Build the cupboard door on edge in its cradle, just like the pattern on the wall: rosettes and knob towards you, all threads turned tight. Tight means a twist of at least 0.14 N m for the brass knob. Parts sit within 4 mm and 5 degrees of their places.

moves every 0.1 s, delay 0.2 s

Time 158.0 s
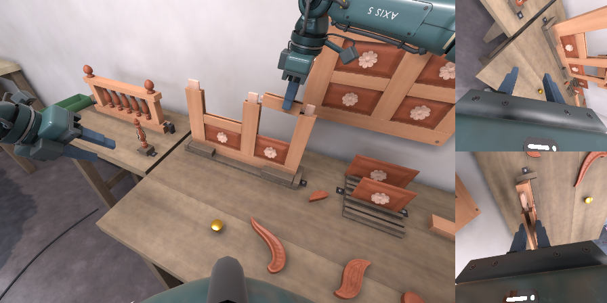C542 R539563364494600505456502410019e590518304 L430577336543579544584447513051e376570253 E500542

R499507500498500496500
R499507500498500496500
R499507500498500497500
R499504500499500498500
hold
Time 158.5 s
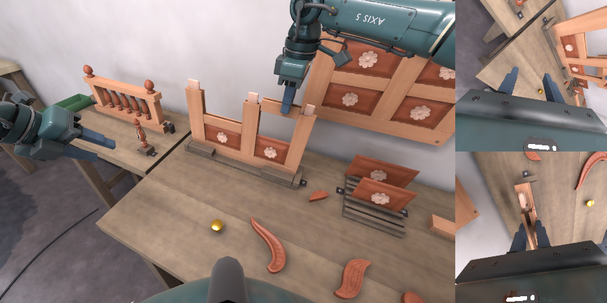C542 R539565364499600503456502410019e587519305 L430577336543579544584447513051e376570253 E500542

hold
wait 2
R500507500
R500514500
R501521500
R500523500
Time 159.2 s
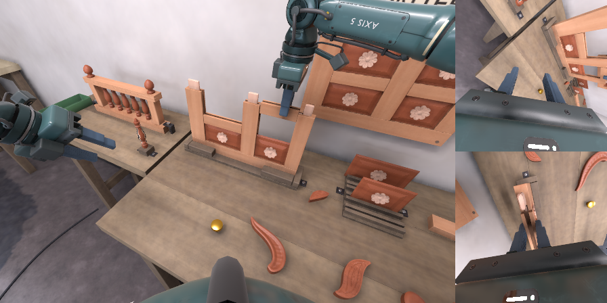C542 R539569364501600502456502410019e586520306 L430577336544579544584447513051e376570253 E500542

R500526500
R500525500500500499500
R500526500
R499525500
R499522500
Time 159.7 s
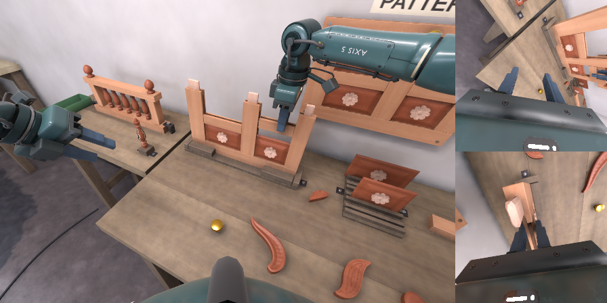C542 R539582364502600502456502410019e587526307 L430577336543579544584447513051e376570253 E500542

R500517500
R500510499
hold
R500501500
hold
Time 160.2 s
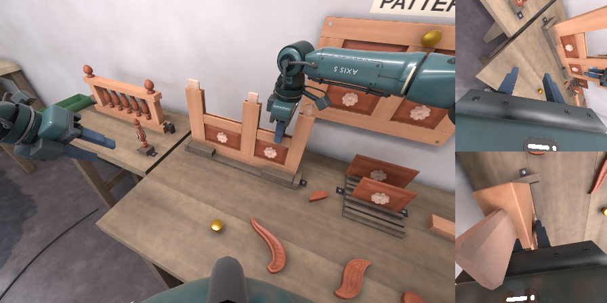C542 R538589364502600502456502410019e588529308 L430577336543579544584447513051e376570253 E500542

R500501500500501500521
hold
R500501500500500500500
hold
hold
hold
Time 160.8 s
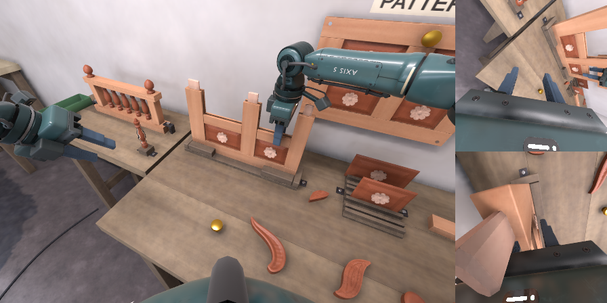C542 R538589364502600502456502410040e588529308 L430577336543579544584447513051e376570253 E500542

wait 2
R500490500
R500479500
R501468500500499500500
R502463499500497500487
R509459496502488502500e510480491
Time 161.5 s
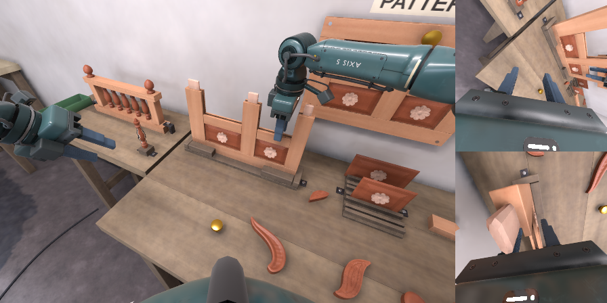C542 R539582364502600502456502410040e588526307 L430577336543579544584447513051e376570253 E500542

R517460492503477503500
R525462488504469504500
R527465486504464505500
R528469486505463505500
R528472486506462504500
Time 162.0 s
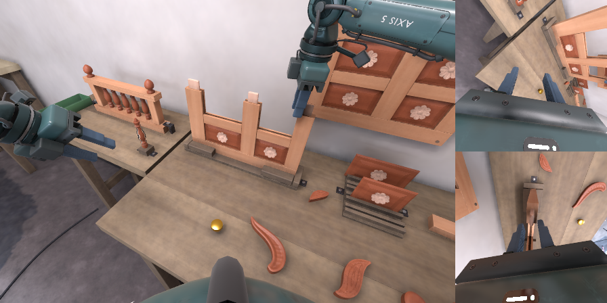C542 R548562360494600506496506400027e599518299 L430577336544579544584447513051e376570253 E500542

R528478485507462503500
R529482485508462503500
R529487485509462503500
R528492486510463502500
R528498486511463502500
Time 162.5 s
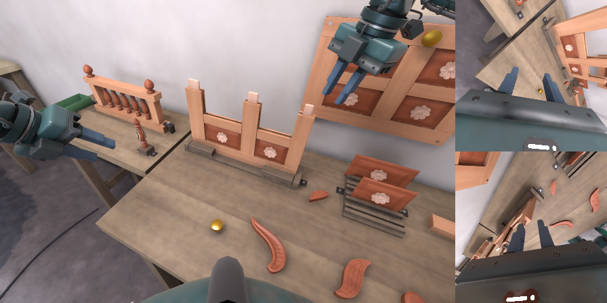C542 R562550352482598512559520421027e614520288 L430577336544579544584447513051e376570253 E500542

R528501485512463502500
R529506485513463501500e523513471
R529510485514463500500
R528516485515464500500
R528520485515464500500
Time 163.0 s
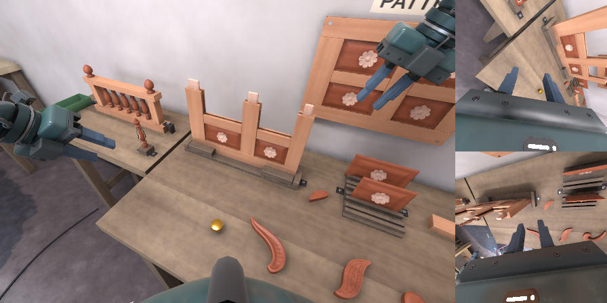C542 R577552344471594517592533480027e627528273 L430577336544579544584447513051e376570253 E500542

R528525485516465500500
R528529486517465499500
R529535485518465498500
R529539485519466498500
R529543485520467498500
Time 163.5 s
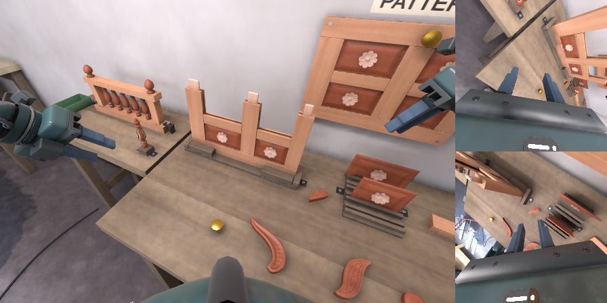C542 R592566337459589522584527547027e635537256 L430577336544579544584447513051e376570253 E500542

R528547485520468498500
R523547488518471498500
R516544491515477498500
R505535497509486498500
R497525501
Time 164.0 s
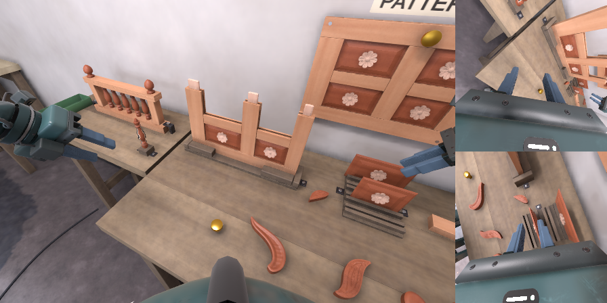C542 R604589330449582525548503587027e637541242 L430577336544579544584447513051e376570253 E500542

R495513503
R498504501500500500500
hold
hold
hold
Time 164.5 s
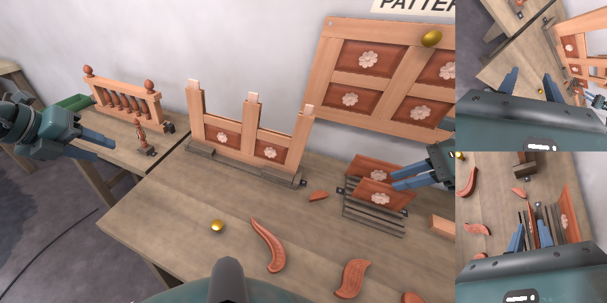C542 R604596331449582525544500590027e637541243 L430577336543579544584447513051e376570253 E500542

R495505502
R491510504501500499500
R488515505
R488517505
R490516505
R492513504
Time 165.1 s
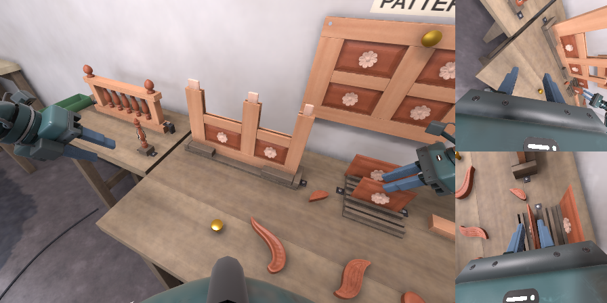C542 R599601333449582526544499590027e637542245 L430577336543579544584447513051e376570253 E500542

R495508502
hold
R500500500
R500499500500500500473
hold
hold
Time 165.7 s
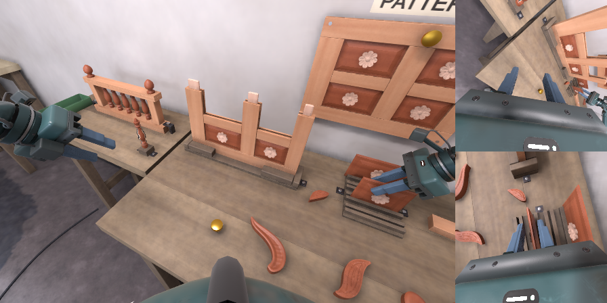C542 R597605334449582526544499590027e636543247 L430577336543579544584447513051e376570253 E500542

hold
hold
hold
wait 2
R501491500
R500482501
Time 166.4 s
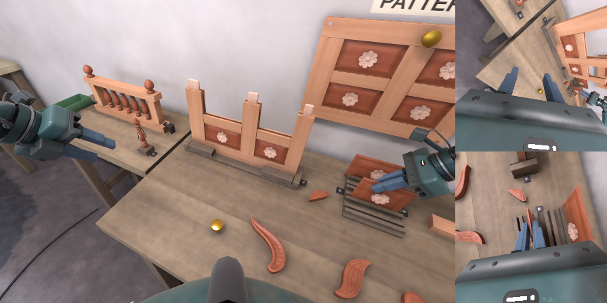C542 R597605334449582526544499590009e636543247 L430577336543579544584447513051e376570253 E500542

R498473504
R494470508501499499500
R486467519502497498500
R478468530502496496500e494494532 Le500501500
R472466536502496496500
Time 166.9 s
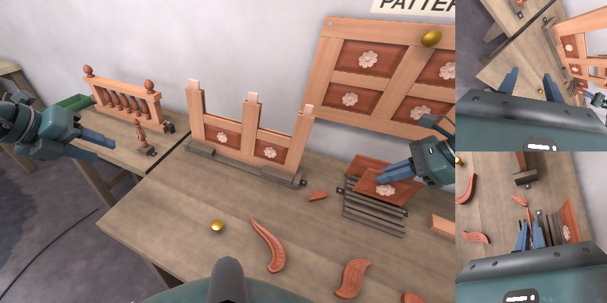C542 R595593336450583526543498590009e636542250 L430577336543579544584447513051e376570253 E500542

R468464537503496496500
R465463535504497497500
R464462533504498498500
R462461529503499499500
R460461526503499500500
